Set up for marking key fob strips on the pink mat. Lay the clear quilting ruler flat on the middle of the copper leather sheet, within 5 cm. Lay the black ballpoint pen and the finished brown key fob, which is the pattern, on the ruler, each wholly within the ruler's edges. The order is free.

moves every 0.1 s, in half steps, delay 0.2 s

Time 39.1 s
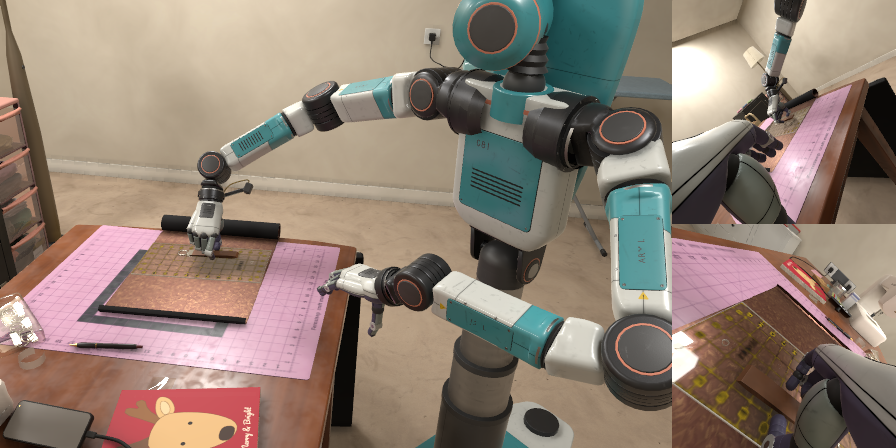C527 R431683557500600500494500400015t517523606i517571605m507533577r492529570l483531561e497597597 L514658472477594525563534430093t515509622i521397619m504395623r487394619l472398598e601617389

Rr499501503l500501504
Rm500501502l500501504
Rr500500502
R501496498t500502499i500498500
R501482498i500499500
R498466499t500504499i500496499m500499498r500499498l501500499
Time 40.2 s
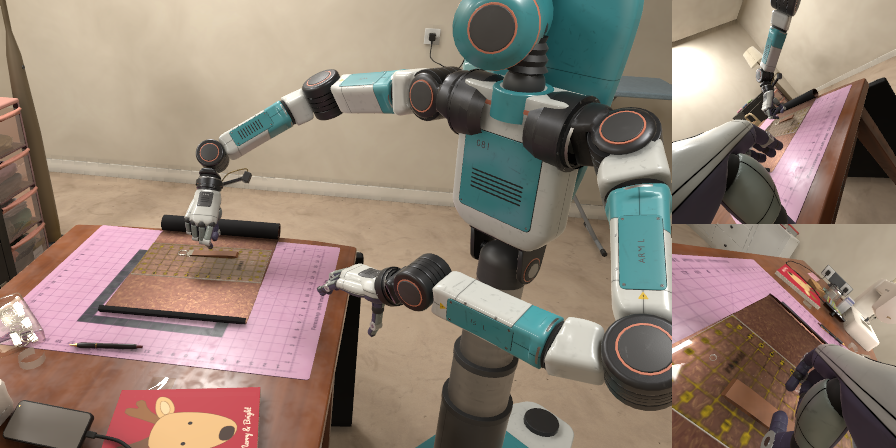C527 R430674555499600500494500400010t517527603i518569605m506535584r492531576l482531568e497589600 L514658472477594525563534430093t515509622i521397619m504395623r487394619l472398598e601617389

R464494408500498516500i500501500e481538467
R465498406498498517500m500500501
R465500406500498518500i500501500
R466500407501498517500
R465500406498498517500
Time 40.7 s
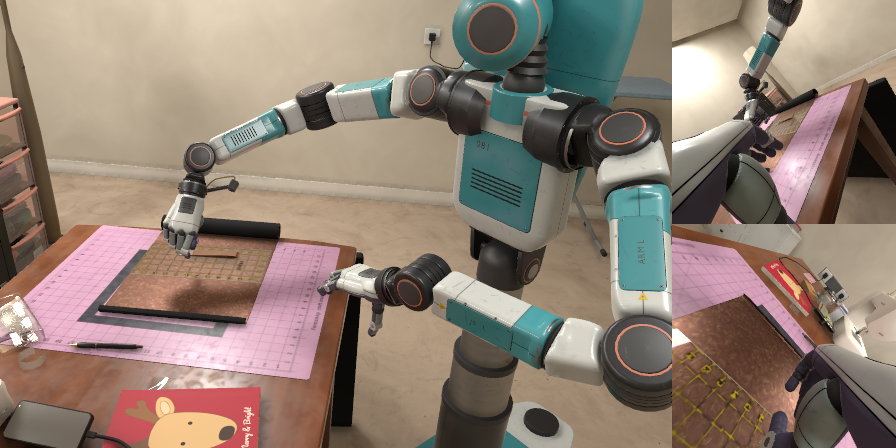C527 R421669532486599500496500400011t517526604i518569605m506536586r491531578l482532570e493597592 L514658472477594525563534430093t515509622i521397619m504395623r487394619l472398598e601617389

R466500407498498517500
R466500407501498517500
R466500407501496517500
R466500407500496518500
R465500409500498518500
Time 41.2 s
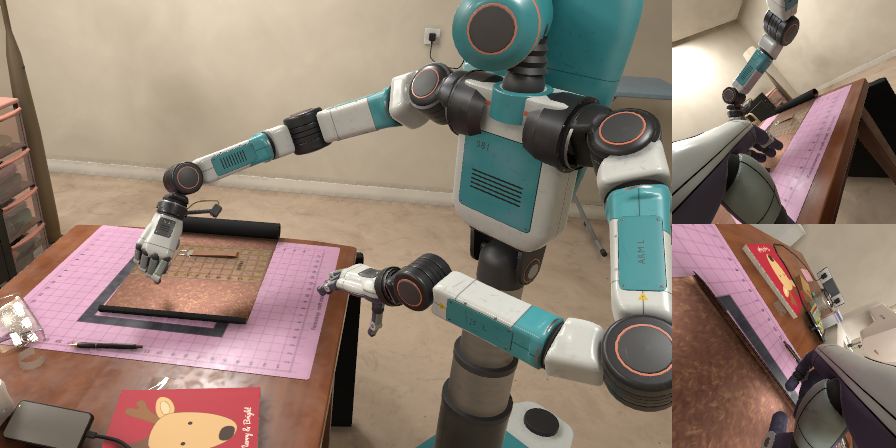C527 R411670506471596500498500400012t517526604i518569605m506536587r491531578l482532570e486608576 L514658472477594525563534430093t515509622i521397619m504395623r487394619l472398598e601617389

R465500409501498517500
R467502410500498516500
R470504416500498516500
R475514434499500513500
R482524453501500508500
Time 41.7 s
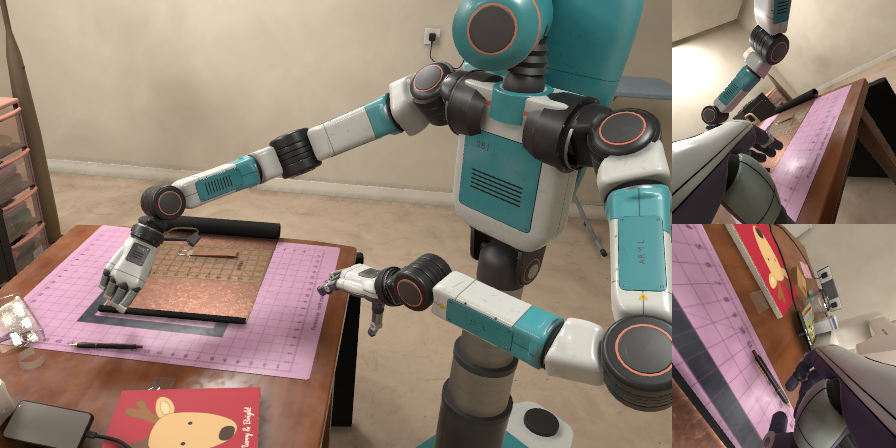C527 R400670480456590499501500400012t517526604i518569605m506536587r491531578l482532570e481613554 L514658472477594525563534430093t515509622i521397619m504395623r487394619l472398598e601617389

R488532471
R494532482500500503500
R498520493
hold
hold
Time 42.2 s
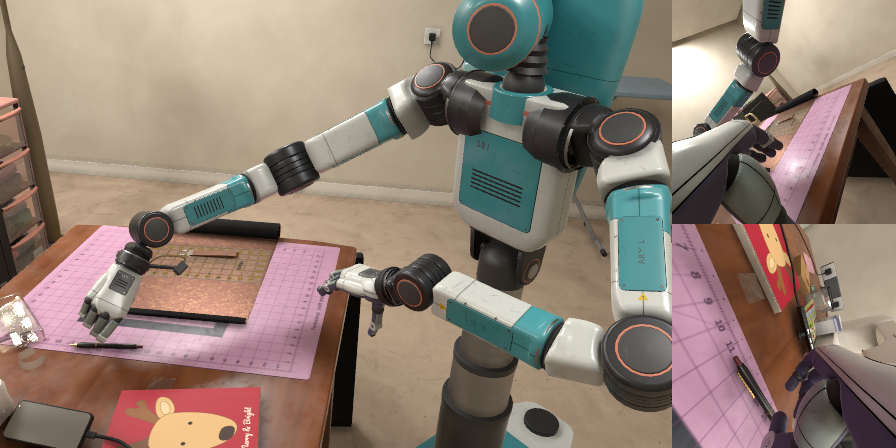C527 R396677467450587499501500400012t517526604i518569605m506536587r491531578l482532570e480616537 L514658472477594525563534430093t515509622i521397619m504395623r487394619l472398598e601617389

R500498500
hold
R500500500
R502508501
R500514500
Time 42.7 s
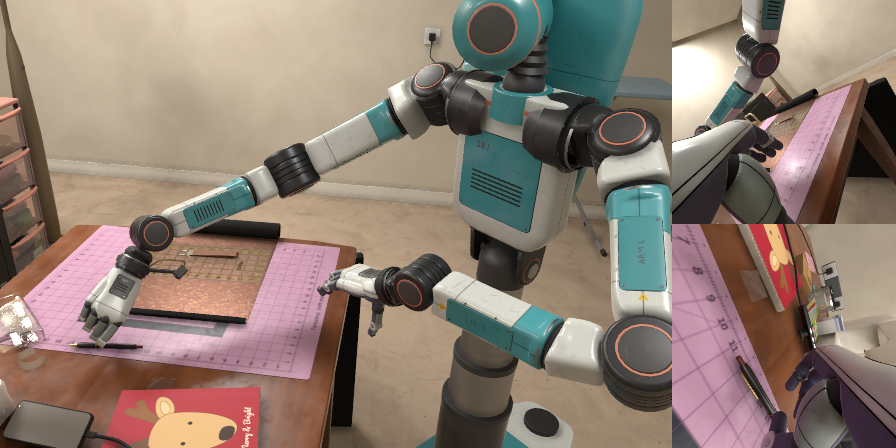C527 R395677467450587499501500400012t517526604i518569605m506536587r491531578l482532570e481616537 L514658472477594525563534430093t515509622i521397619m504395623r487394619l472398598e601617389

R501518498
R501518498
R502520501
R502516501
R500510500
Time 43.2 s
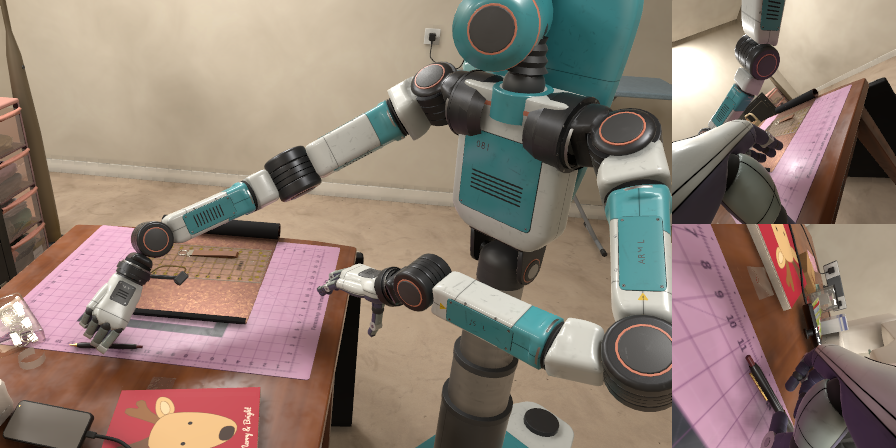C527 R396681467450587499501500400012t517526604i518569605m506536587r491531578l482532570e481617534 L514658472477594525563534430093t515509622i521397619m504395623r487394619l472398598e601617389

hold
hold
Rt500502500i500499501
Rt500505500i500496500
hold
Rt500504500i500496500
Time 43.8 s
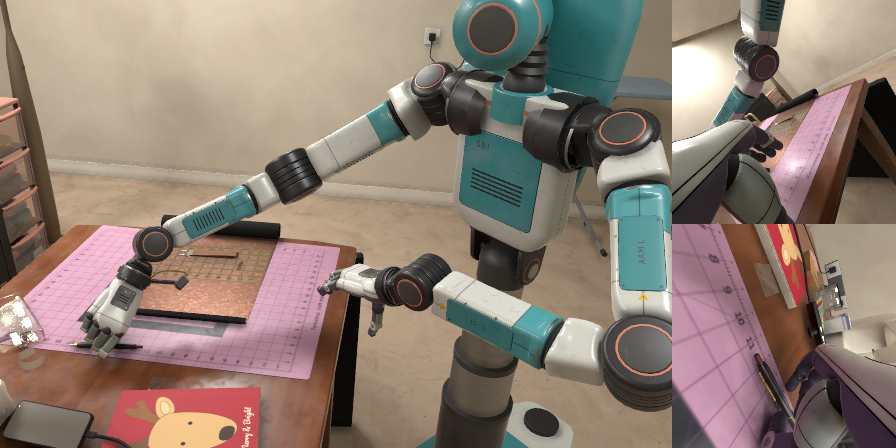C527 R396683467450587499501500400011t517526604i518568604m506536587r491531578l482532570e482617532 L514658472477594525563534430093t515509622i521397619m504395623r487394619l472398598e601617389

Ri500496500
Rt500502500i501496500
Rt500502500i501495499
Rt500503500i501495499
Rt500503500i500495499
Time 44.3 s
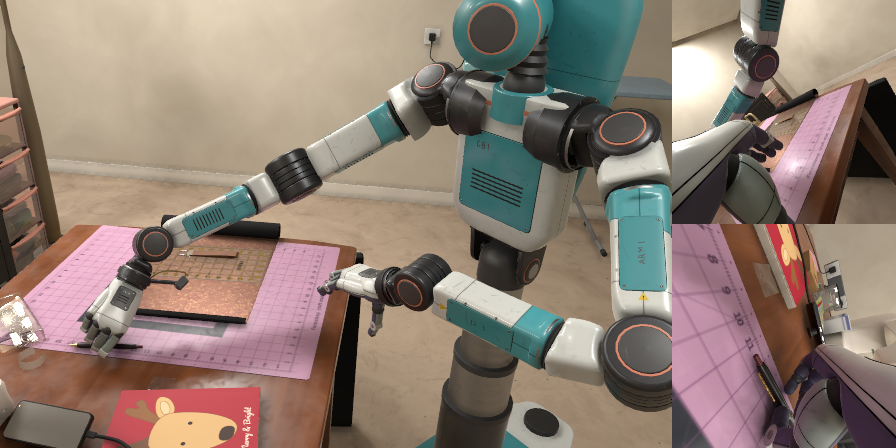C527 R395683467450587499501500400003t517532604i518563605m506536587r491531578l482532570e482617532 L514658472477594525563534430093t515509622i521397619m504395623r487394619l472398598e601617389

Rt500503500i500496499
Rt500503500i500496499
Rt500503500i500496499
Rt500499499i500499500
Rt501501498i501498499m500499498r500500497l501500499
Rt501502497i501497498m500498496r500499496l501499496
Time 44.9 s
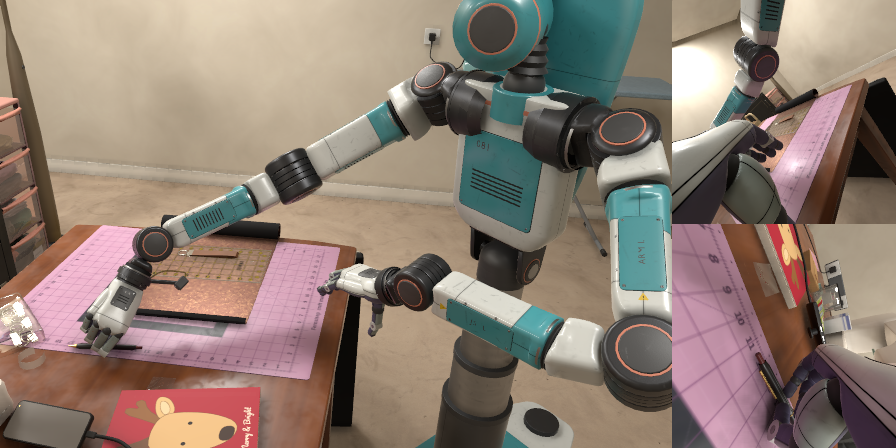C527 R395684467450587499501500400000t517536604i519558604m506536587r491531578l482532570e482617532 L514658472477594525563534430093t515509622i521397619m504395623r487394619l472398598e601617389

Rt501504498i501496498m500498496r500499496
Rm500498496r500499496l502499496
Rt500503499m500498496r500499496l502500496
Rm500498496r500499496l501500496
R502498501m500499496r500499496l501500497
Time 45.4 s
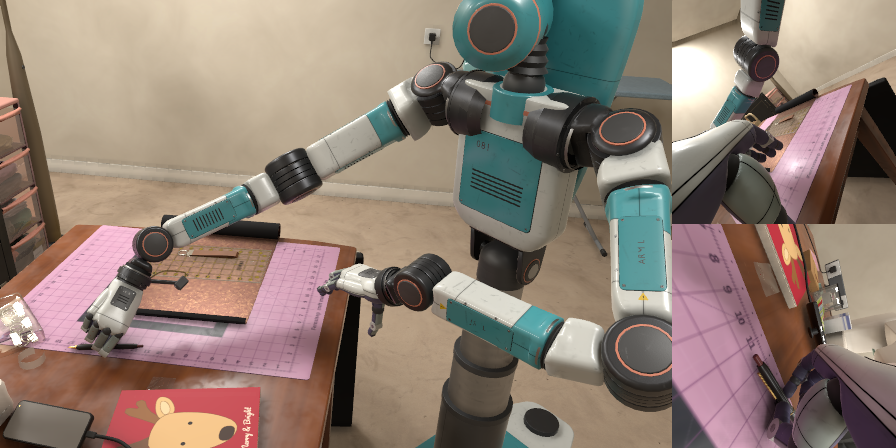C527 R395684467450587499501500400000t518537603i520557603m506534583r491530574l483531566e482617532 L514658472477594525563534430093t515509622i521397619m504395623r487394619l472398598e601617389

R502492501m500499496r500499496l500500497
R500482503t500502499m500499496r500499496
R499474502t500501499i500498499m500500498r500500497l500501500e493488518
R502470501m500501500l500500502
R505454510r500501500l500500503
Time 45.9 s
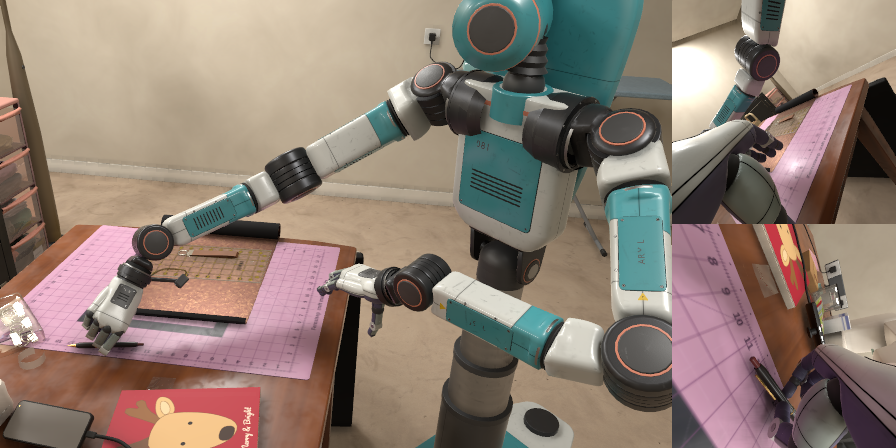C527 R396682467450587500501500400000t518537604i520557603m507532577r492529569l483531560e481617534 L514658472477594525563534430093t515509622i521397619m504395623r487394619l472398598e601617389

R510446525m500501502
R521452552
R532464576498502499500
R536480590
R538492597500502500500
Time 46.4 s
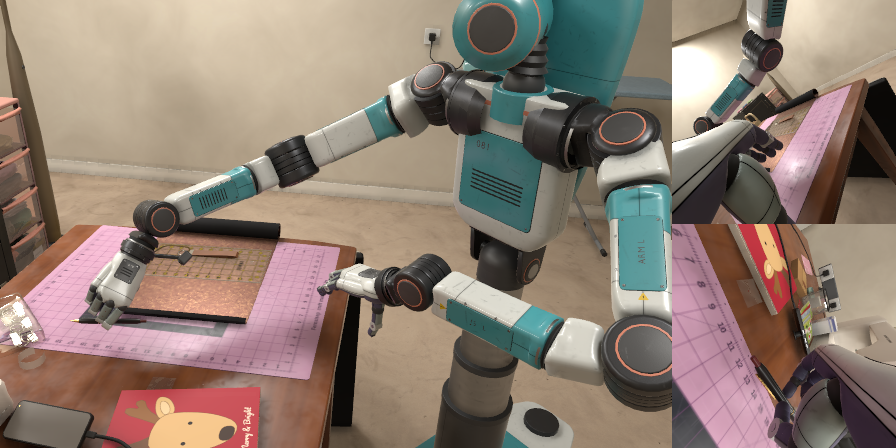C527 R398671473450586500501500400000t518537604i519557603m507533577r492530570l483531562e480614548 L514658471477594525563534430093t515509622i521397619m504395623r487394619l472398598e601617389

R539498595500504500500i501497499m500500499
R536500592t500503498i501496498m500500498r500500498l501500500
R538500594500502500500i501495498m500500497r500500497l501500499e527452587
R538498594500502500500t500504498m500500497r500500496l501500498
R539498595500504497500
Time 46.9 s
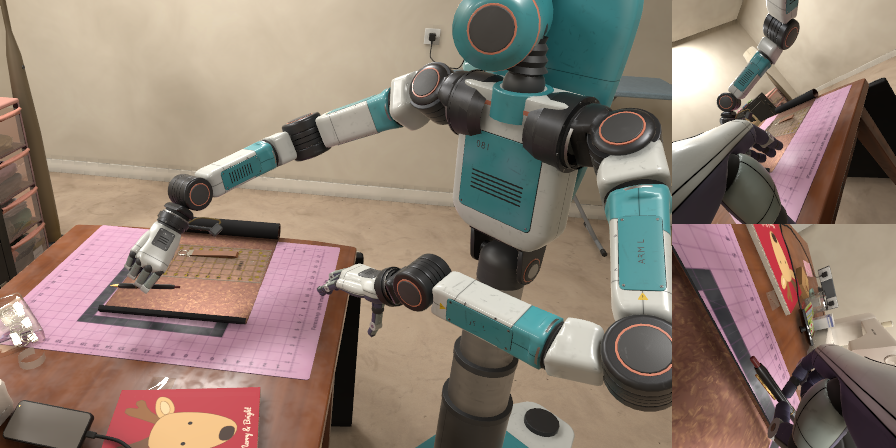C527 R408668499450586501498500400000t518537604i520557603m507533577r492530570l483531562e487608577 L514658472477594525563534430093t515509622i521397619m504395623r487394619l472398598e601617389

R538498597m500500498r500500497
R537498598500502500500
R536504592500502500500
R532516576500502500500
R525530559
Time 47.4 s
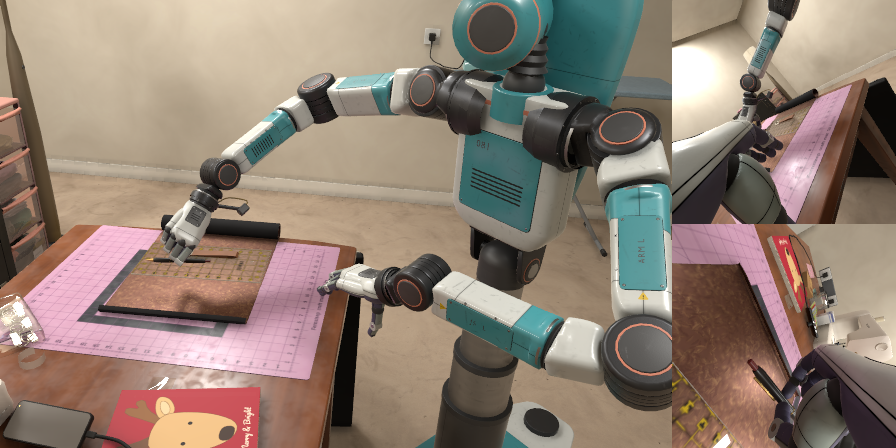C527 R419668526450587502496500400000t517537604i520557603m507533573r492529567l483531559e495589598 L514658472477594525563534430093t515509622i521397619m504395623r487394619l472398598e601617389

R514544542500502500500t501503498i500497499
R507548525t501502498i500498499m500500502r499500500l501500502
R506540511m500500503r499500501l501500503
R503526503501500498500t500502498m500500504r499500502
R500518500l500500503
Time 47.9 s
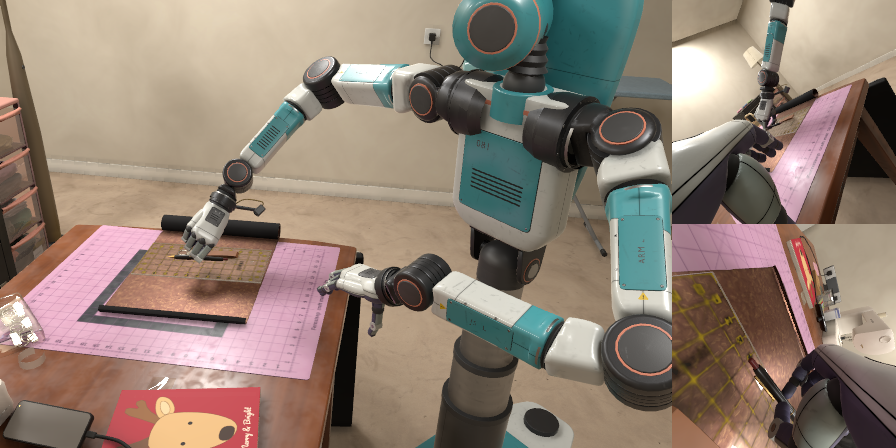C527 R424677540450586503494500400000t518537604i519557604m507533573r492529567l483531559e498584602 L514658472477594525563534430093t515509622i521397619m504395623r487394619l472398598e601617389

R500514500t500501499i500498499m500500501l500500502
R502508501i500499500m500500499r500500499l500500499
Rt500499500i500501500m500500498
hold
Rt500498500i500501500
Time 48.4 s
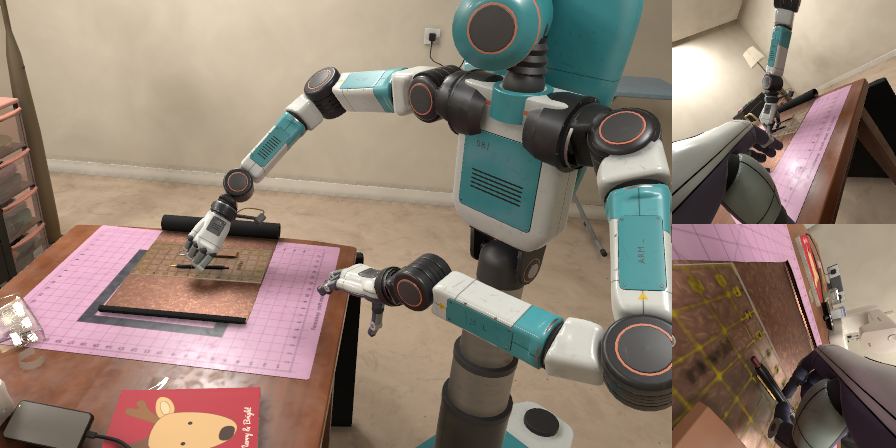C527 R425682541450587503494500400000t518537604i519557604m507533577r492529570l482530562e499589601 L514658472477594525563534430093t515509622i521397619m504395623r487394619l472398598e601617389

Ri500501500
Rt500496500i499503501
R500500500t500494500i499507501m500501503r500500503l500500502
Rt500492501i499509501m500502507r500500504
Ri499507500m500502507r500500505l501500506
